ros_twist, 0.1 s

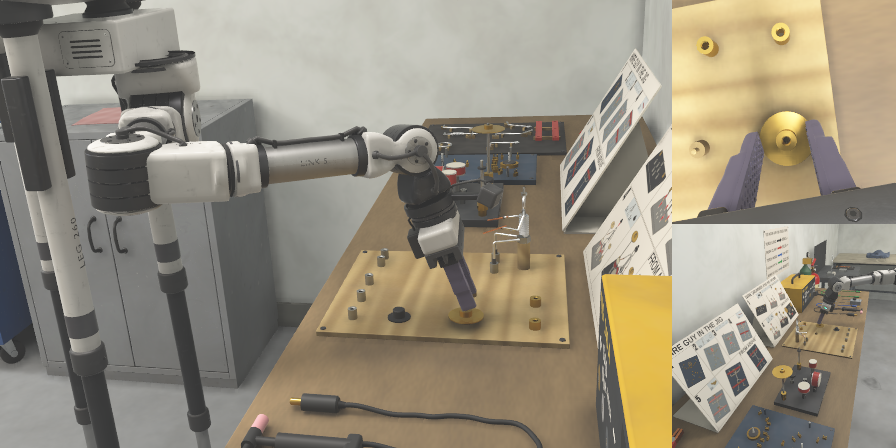R 750 -162 45, 32 3 -95, 8 -100 0, 36. Base. Camera 854 -1147 521, -26 90 -34, 97 25 -8

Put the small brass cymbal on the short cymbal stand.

twist: {linear: {x: 0.000, y: -0.002, z: -0.016}, angular: {x: 0.00, y: 0.00, z: 0.00}}
gripper: {position: 0.036}
cmd_vel: {linear: {x: 0.000, y: 0.000}, angular: {z: 0.00}}
